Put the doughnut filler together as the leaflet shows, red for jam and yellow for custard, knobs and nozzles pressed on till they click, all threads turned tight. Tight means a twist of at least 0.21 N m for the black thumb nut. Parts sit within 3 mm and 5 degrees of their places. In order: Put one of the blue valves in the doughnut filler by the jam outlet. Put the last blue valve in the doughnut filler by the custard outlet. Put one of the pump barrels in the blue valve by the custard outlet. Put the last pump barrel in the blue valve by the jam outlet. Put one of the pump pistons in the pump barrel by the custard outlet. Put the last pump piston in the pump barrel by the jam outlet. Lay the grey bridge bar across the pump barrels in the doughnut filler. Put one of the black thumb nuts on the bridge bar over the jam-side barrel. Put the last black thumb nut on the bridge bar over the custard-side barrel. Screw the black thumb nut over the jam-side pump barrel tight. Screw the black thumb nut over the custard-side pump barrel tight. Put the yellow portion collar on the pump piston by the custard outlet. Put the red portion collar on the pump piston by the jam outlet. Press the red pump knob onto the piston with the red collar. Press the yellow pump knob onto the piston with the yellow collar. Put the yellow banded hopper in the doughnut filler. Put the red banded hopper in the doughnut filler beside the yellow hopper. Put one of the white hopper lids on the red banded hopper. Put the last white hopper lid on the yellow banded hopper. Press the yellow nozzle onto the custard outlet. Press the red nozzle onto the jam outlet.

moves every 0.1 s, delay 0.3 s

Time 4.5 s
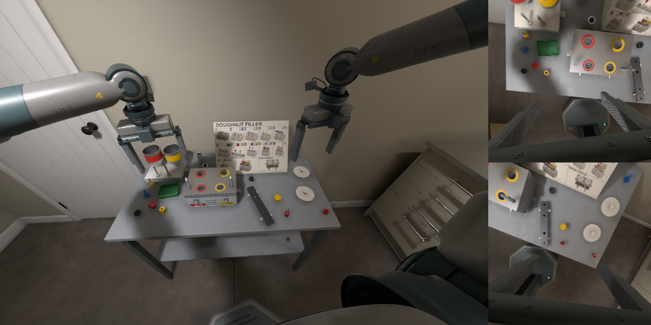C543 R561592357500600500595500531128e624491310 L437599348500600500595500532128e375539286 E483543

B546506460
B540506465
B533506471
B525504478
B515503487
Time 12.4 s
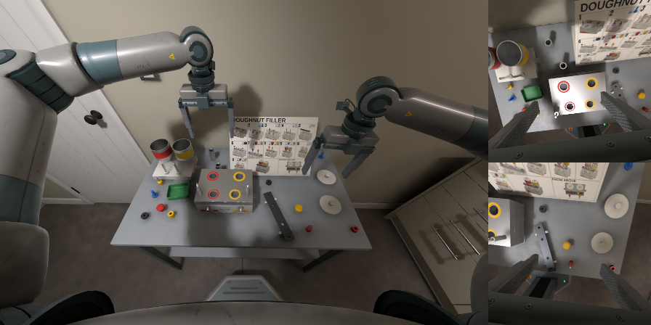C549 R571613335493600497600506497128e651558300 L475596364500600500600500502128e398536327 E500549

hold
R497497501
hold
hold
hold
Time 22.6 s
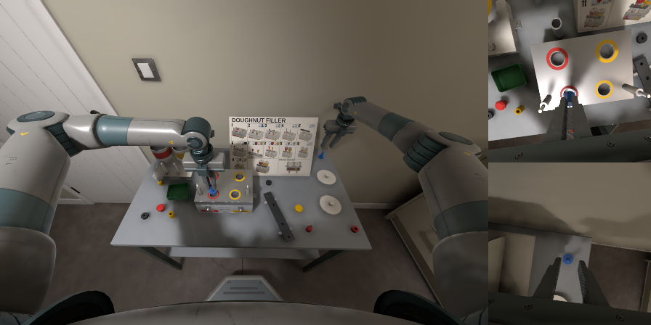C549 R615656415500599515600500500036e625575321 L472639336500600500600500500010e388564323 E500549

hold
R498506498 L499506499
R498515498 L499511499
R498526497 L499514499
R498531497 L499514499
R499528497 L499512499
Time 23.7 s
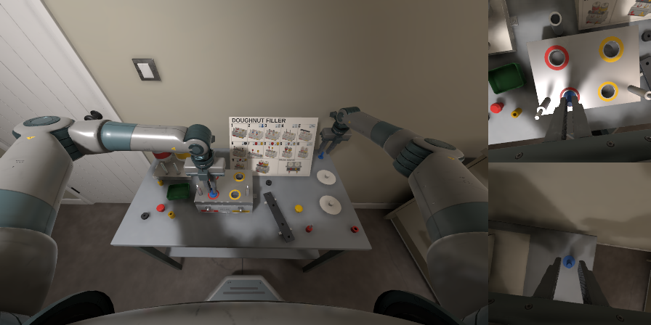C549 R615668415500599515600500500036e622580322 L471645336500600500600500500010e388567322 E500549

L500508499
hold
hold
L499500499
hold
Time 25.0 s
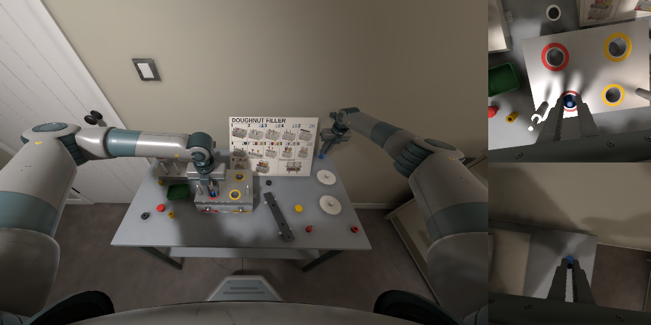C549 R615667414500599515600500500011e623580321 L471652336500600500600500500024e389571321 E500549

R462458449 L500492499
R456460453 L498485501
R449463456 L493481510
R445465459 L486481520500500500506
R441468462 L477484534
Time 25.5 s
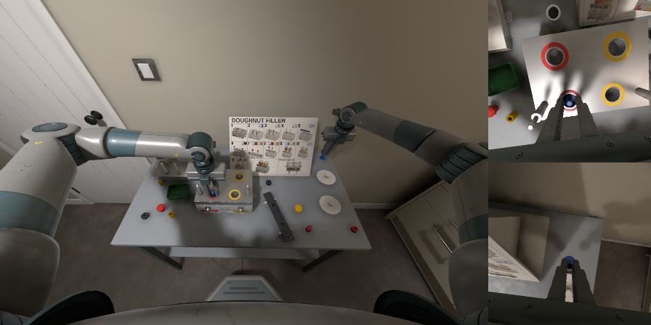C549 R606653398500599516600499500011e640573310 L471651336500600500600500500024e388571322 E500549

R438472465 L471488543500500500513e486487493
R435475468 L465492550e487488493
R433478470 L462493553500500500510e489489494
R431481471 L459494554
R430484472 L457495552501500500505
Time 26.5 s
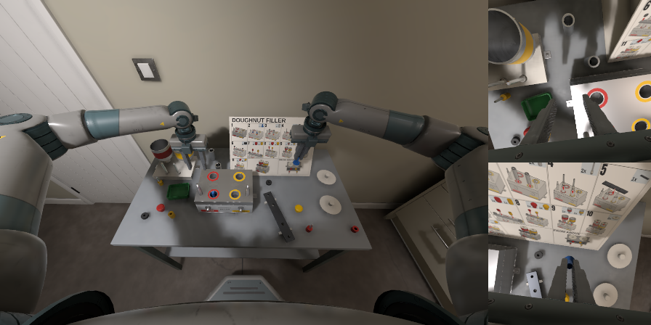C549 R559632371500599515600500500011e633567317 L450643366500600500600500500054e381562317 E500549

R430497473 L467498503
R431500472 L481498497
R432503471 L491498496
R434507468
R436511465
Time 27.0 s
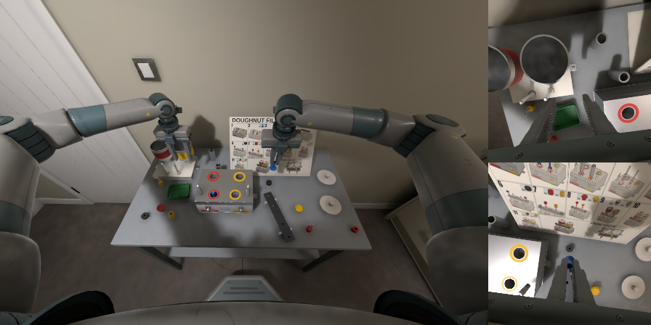C549 R532630360500599515600500500011e614567329 L432642376501600500600499500054e376562313 E500549

R440515461
R446518460
R459517464
R472514471
R486509482 L502499499
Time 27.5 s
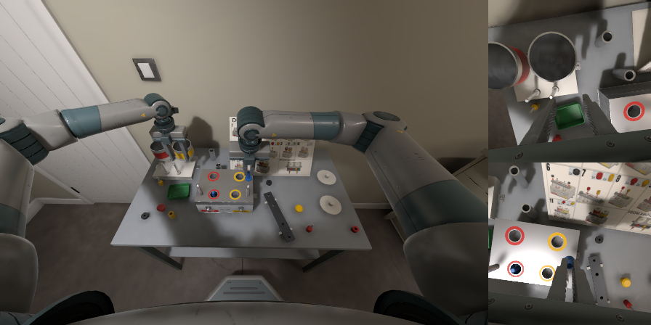C549 R506633348501599515600499500011e590571338 L429642376500600500600500500054e374561311 E500549

R494504490
R499501495
hold
hold
hold
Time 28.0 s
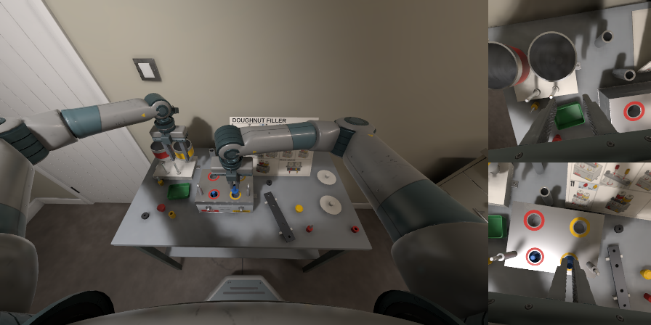C549 R495638337500599515600500500011e578576339 L430642376500600501600500500054e374562312 E500549

hold
hold
R503499500 L503498499
hold
hold
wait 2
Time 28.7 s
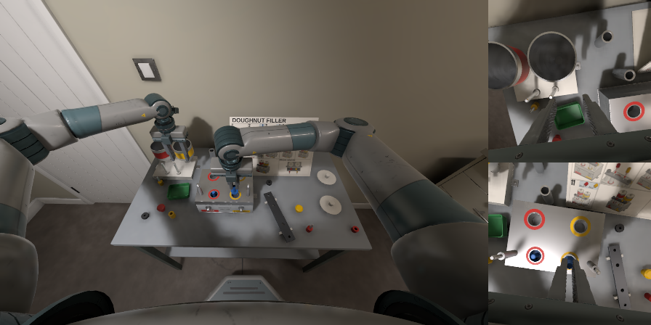C549 R495639337500599515600500500011e578577339 L430642376500600500600500500054e374562312 E500549

hold
R501505498
R501511498
R501514497
R501513498
R501511498
R501511499
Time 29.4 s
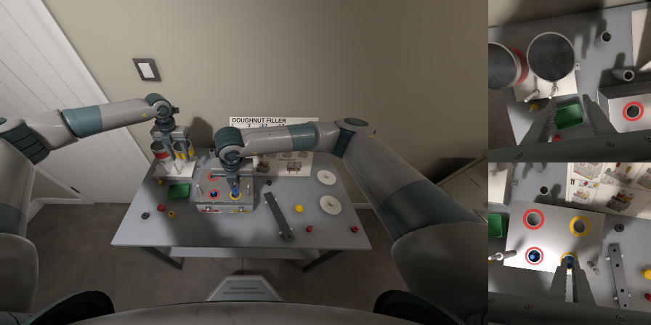C549 R495640337500599515600500500011e579577339 L430642376500600501600500500054e375562312 E500549

R501515499
R501518499
R501518499
R501514499
hold
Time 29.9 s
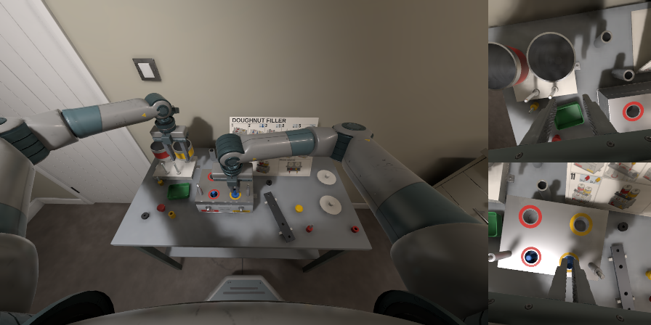C549 R495645337500599515600500500011e579581338 L430642376500600501600500500054e375562312 E500549

hold
hold
hold
R501500499500500500514 L508498500
L518497501
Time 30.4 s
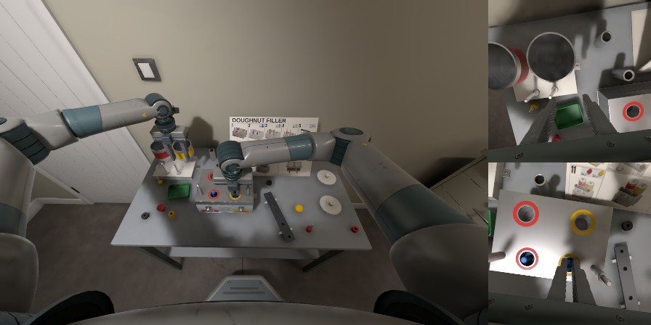C549 R495651337500599515600500500011e579584337 L430642376500600500600500500054e375562312 E500549

L536501504
R501499499 L551506506
L563513507
R501497499 L569515508e552510533
R501490499 L570516508500499500500
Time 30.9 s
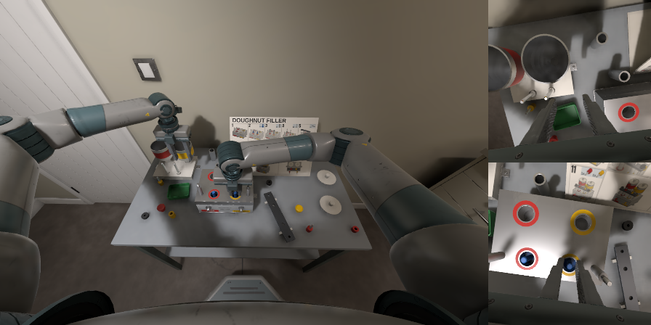C549 R495651337500599515600500500025e579584337 L434642377500600501600500500054e377562314 E500549

R502483496 L568514507
R508478484499498500500 L556510506
R517478469498495500509 L542506504500500500500
R529485456497493500500 L525502502
R540495449496491499513
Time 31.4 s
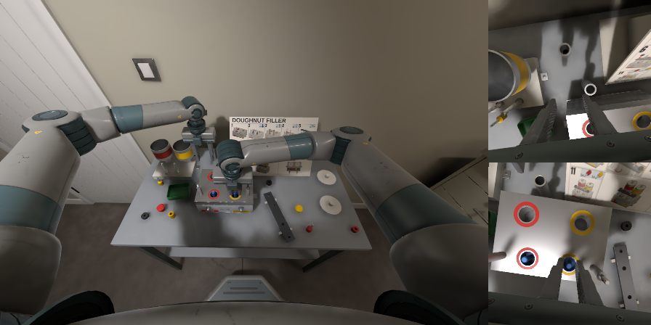C549 R495649337500599515600500500025e579582337 L460647381500600500600500501054e395565326 E500549

R549507451496490499500
R556517456495490499511
R560525467495490499500
R563531477495490499506
R564533489495490499500
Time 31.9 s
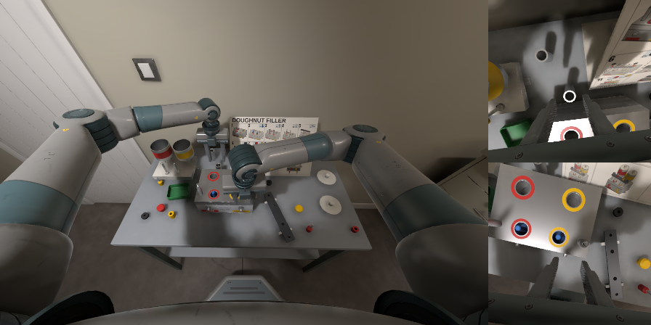C549 R506644322499599512600500510046e588581336 L470649382500600500600500501054e404567330 E500549

R564533500495490499500
R562529513495490499500
R557524523496490499500
R545516526497492499500
R531509524498494499500
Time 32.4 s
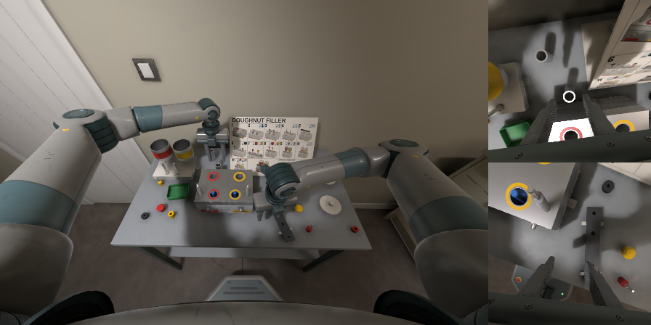C549 R530656314499600505597500523063e614585325 L470649382500600500600500501054e404567330 E500549

R517504516
hold
hold
hold
hold
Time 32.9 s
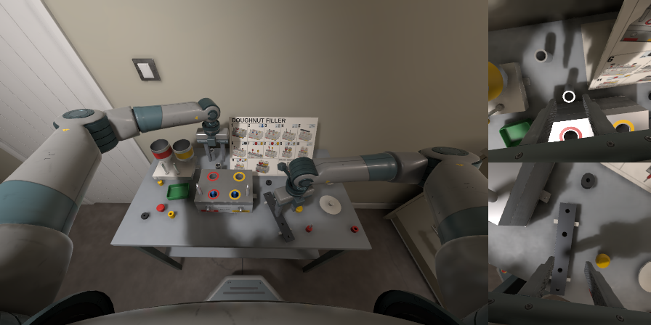C549 R547663323500600500594500533063e630582315 L470649382500600500600500501054e404567330 E500549

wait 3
R498499499 L499499499
hold
hold
L499500499
hold
hold
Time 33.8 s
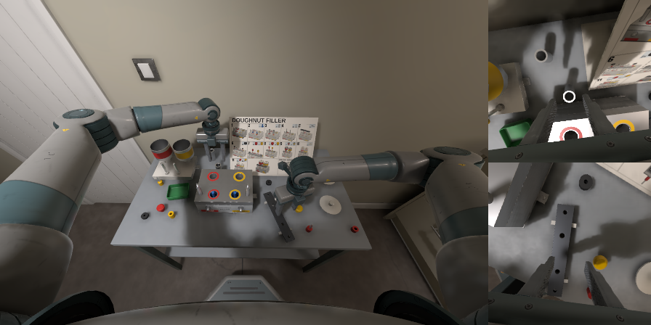C549 R547663324500600500594500534063e630581315 L470649382500600500600500501054e404567330 E500549

L499507499
L499516498
L499528498
L499537498
L500541498
L500539499
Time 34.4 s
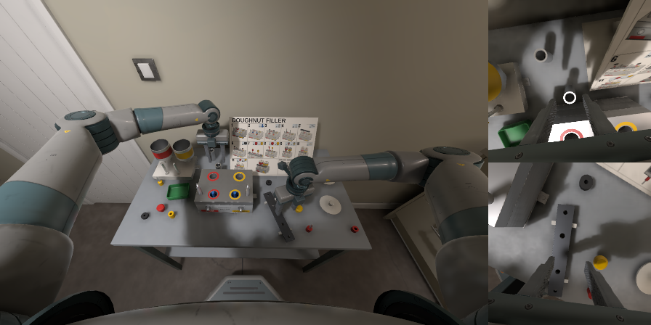C549 R547663324500600500594500534063e630582316 L470652382500600500600500501054e404568330 E500549

L500530499
L500519499
L499510499
hold
hold
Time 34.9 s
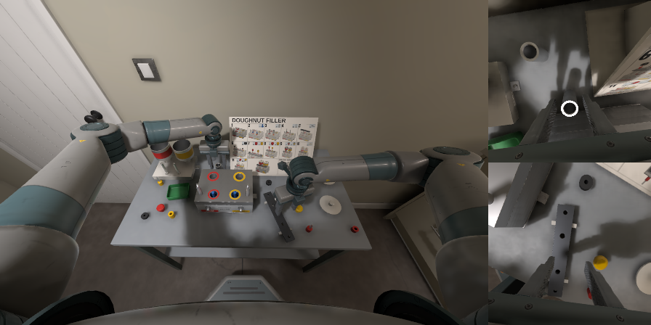C549 R547663324500600500594500534063e630582315 L470667382500600499600500501054e406576330 E500549

hold
L500499499500500500460
L500499499500500500460
L500499499500500500460
hold
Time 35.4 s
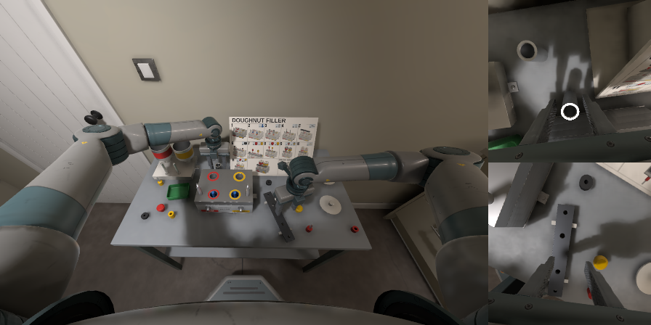C549 R547663324500600500594500534063e630582316 L470669382500600500600500501053e407578329 E500549

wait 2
L500492499
L500483498
L500466498
L501451496
L503439493
L505434489
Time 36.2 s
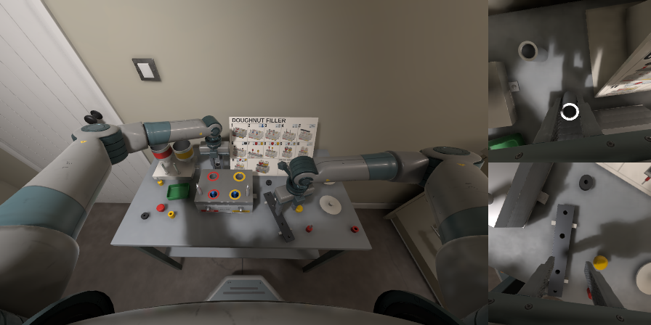C549 R547663324500600500594500534063e630581315 L470666382500600500600500501029e407577329 E500549

L508434482
L511437476
L517445466
L521454458e498474501
L525467449
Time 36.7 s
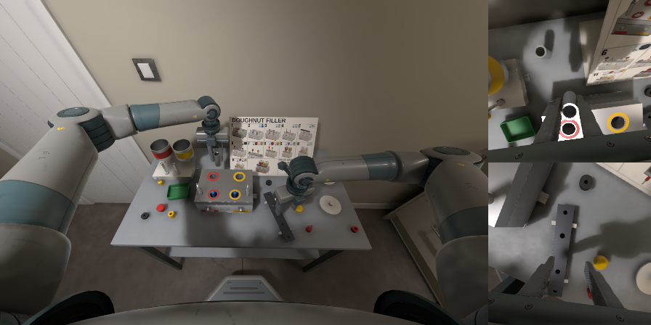C549 R547663324500600500594500534063e630581315 L472643378500600500600500501029e403566330 E500549

L528479444
L529492440
L530502439
L530508440
L528511443
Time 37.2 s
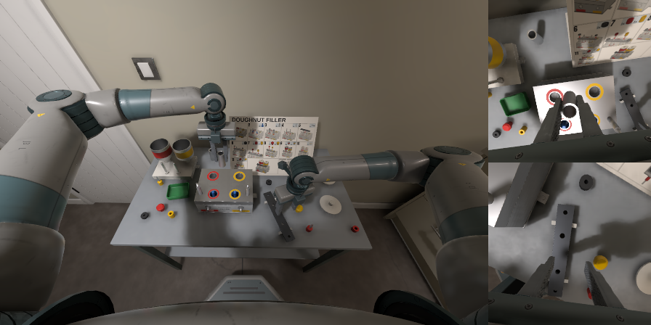C549 R547662324500600500594500534063e630581316 L481628361500600500600500501029e402555330 E500549

L523509453
L517505465
L509502480
L504500490
hold
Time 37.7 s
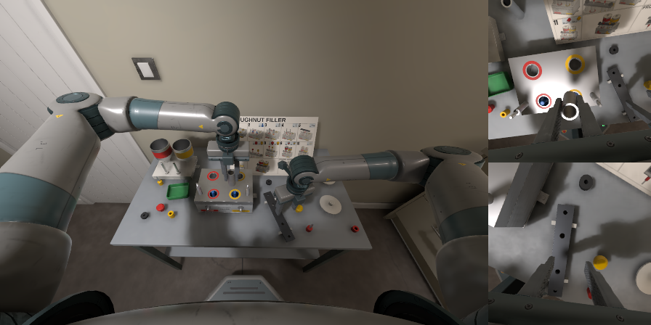C549 R547662324500600500594500534063e630581316 L492631340500600500600500501029e408558333 E500549

hold
hold
L500505499
L500512498
L499522498
L499527498
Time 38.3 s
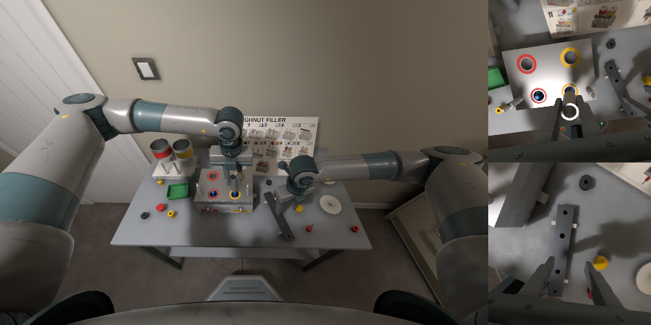C549 R547662324500600500594500534063e630581316 L494631337500600500600500501029e410559334 E500549

L499525499
L499520499
L500514499
L500511499
L500512499
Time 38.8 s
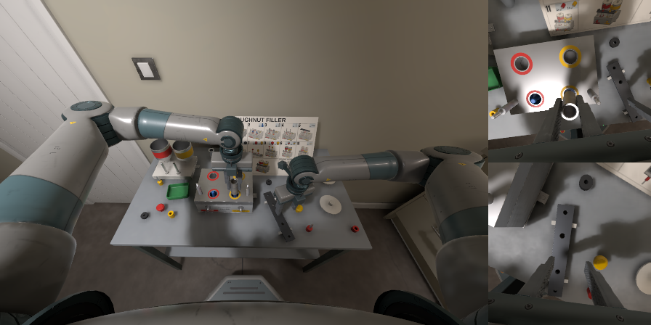C549 R547662324500600500594500534063e630581316 L494639336500600499600500501029e410564333 E500549

L499514499
L499513499
L499511499
hold
hold
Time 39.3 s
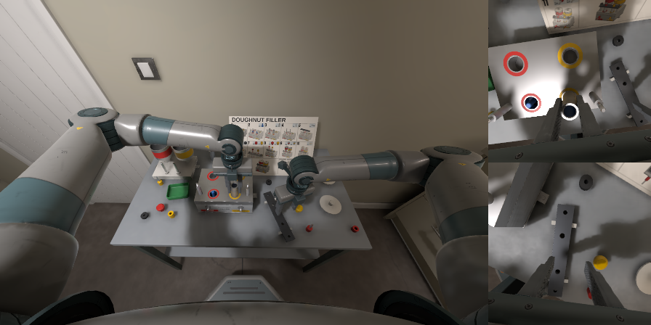C549 R547662324500600500594500534063e630581316 L494646337500600500600500501029e410568333 E500549

hold
hold
hold
L500500499500500500512
hold
hold
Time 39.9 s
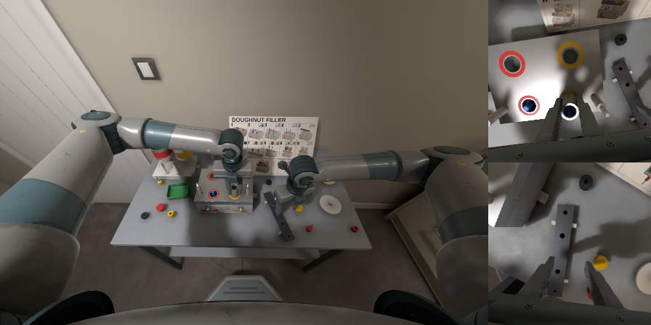C549 R547662324500600500594500534063e630581316 L494649337500600500600500501029e410570333 E500549

hold
L499498498
L499492498
L499482499
L498467502e497477502
L496456507
L488461522
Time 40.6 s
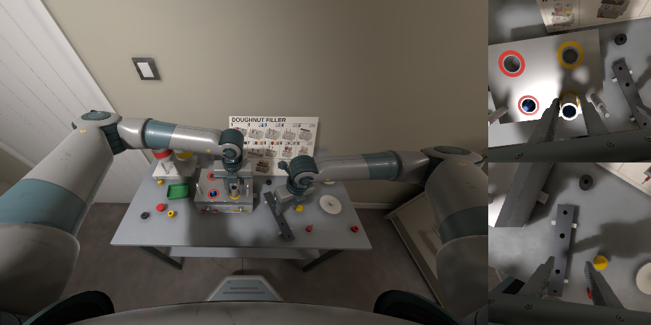C549 R547662324500600500594500534063e630581316 L494648337500600500600500501041e410570333 E500549

L480476539500500500503
L473494553
R499499500 L470504559500500500503
L469510561
L470513560501500500504
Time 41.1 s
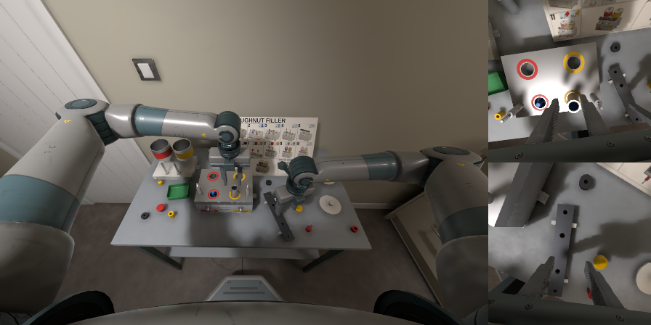C549 R547663325500600500594500534063e630582316 L491636342500600500600500501044e407561333 E500549

L470514560
L469515560501500500503
L469516561
L469516561
L470516561
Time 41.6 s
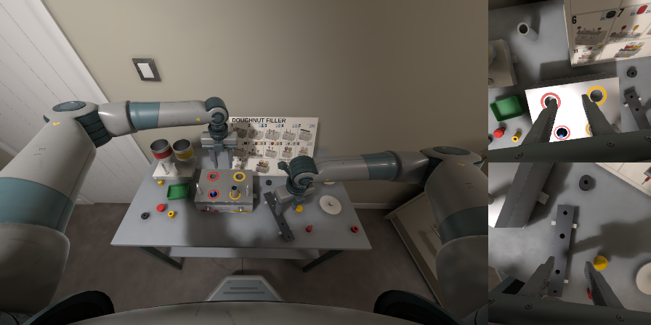C549 R547663324500600500594500534063e630581316 L480640366500600499600500501051e403562331 E500549

L470515560
L471513559
L472511556
L477507547
L483504534
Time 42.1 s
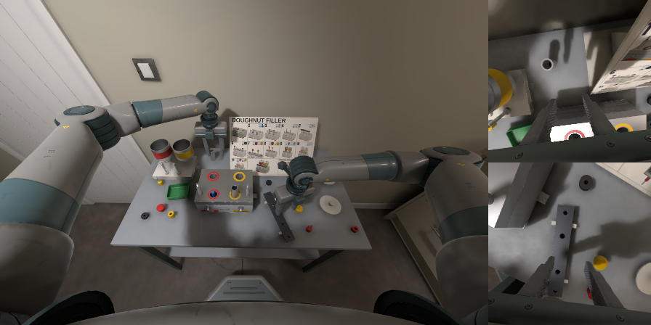C549 R547663324500600500594500534063e630581316 L467646390500600499600500501054e407566332 E500549

L490501520
hold
hold
hold
hold
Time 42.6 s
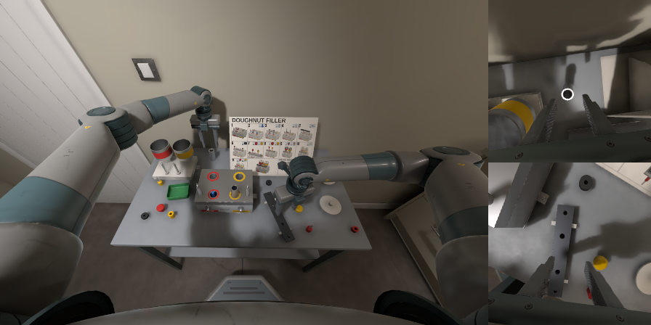C549 R547663324500600500594500534063e630581315 L458649407500600499600500501054e416568334 E500549

L499507499501501500500
L499516498
L499529498
L499537498
L499541498
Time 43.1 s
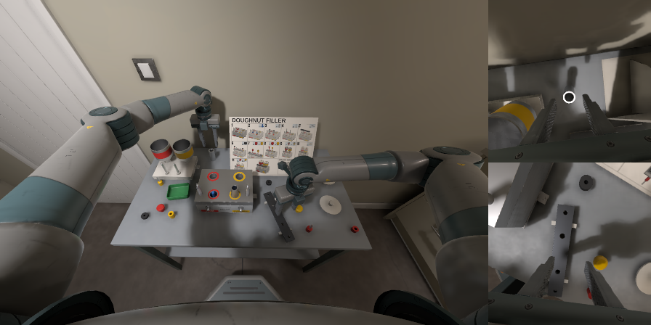C549 R547663324500600500594500534063e630581315 L458650408500600500600500500054e416568335 E500549

L499538498
L500530498
L500519499
L500510499
hold
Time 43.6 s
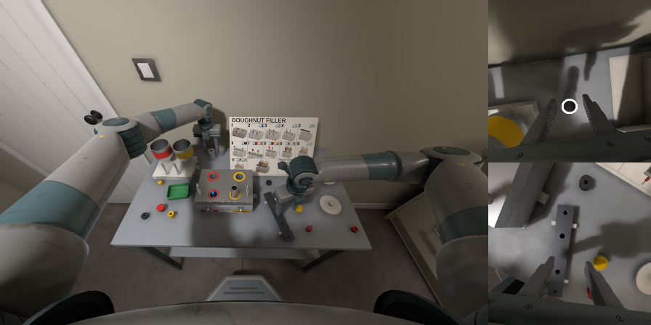C549 R547663324500600500594500534063e630581315 L458665408500600500600500500054e419575334 E500549

hold
hold
L500499498500500500460
L500499498500500500460
L500499498500500500460
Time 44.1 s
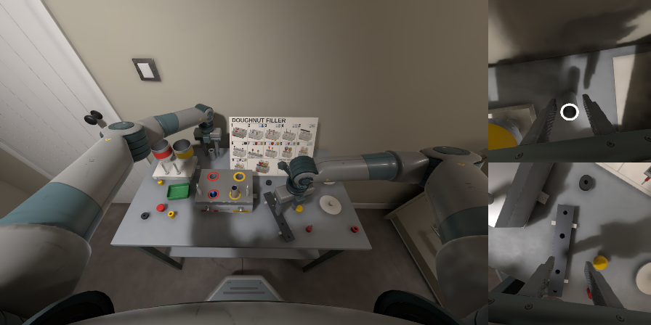C549 R547663324500600500594500534063e630581315 L458669408500600500600500500054e421578334 E500549

L500498498500500500490
L500498498500500500490
L499498499500500500490
hold
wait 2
L500499498
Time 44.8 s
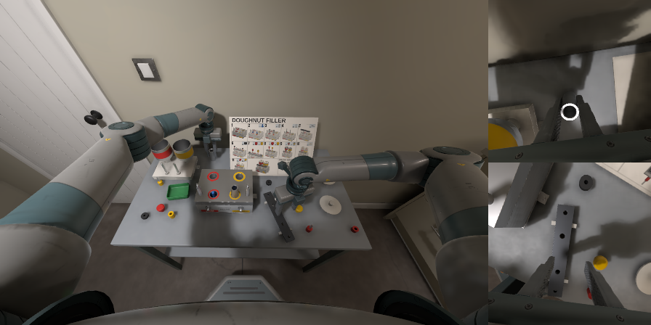C549 R547663324500600500594500534063e630581315 L458669408500600500600500500029e421578334 E500549

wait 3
L500491496
L501481493
L502464485
L503450476
L505442465
L506441457
L508445449e464470491
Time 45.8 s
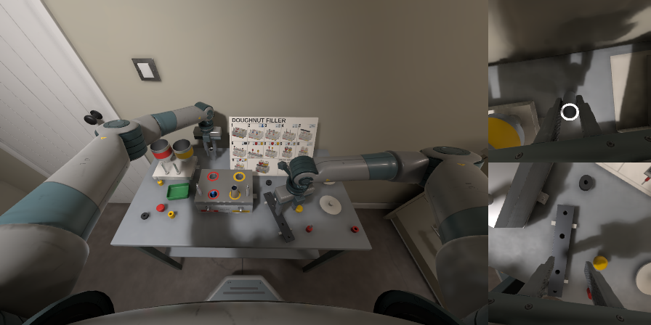C549 R547663324500600500594500534063e630581315 L458665406500600500600500500029e418576333 E500549

L509451443e465471489
L510459438
L510466433
L511473430
L512479428
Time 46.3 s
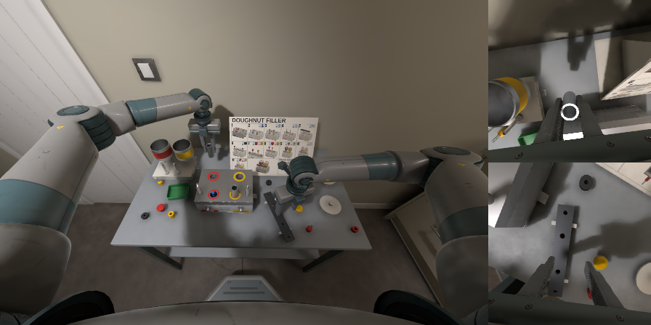C549 R547663324500600500594500534063e630581315 L461643391500600501600500500029e402564330 E500549

L512486427
L512490426
L512494427
L512497429e493500496
L510499441
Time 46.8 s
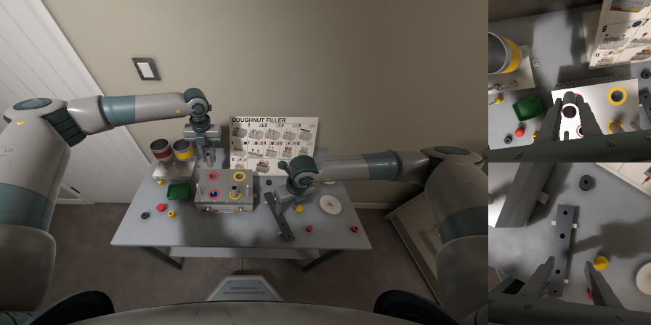C549 R547662324500600500594500534063e630581316 L466633365500600501600500500029e391557325 E500549

L507500455
L505500473
hold
hold
hold
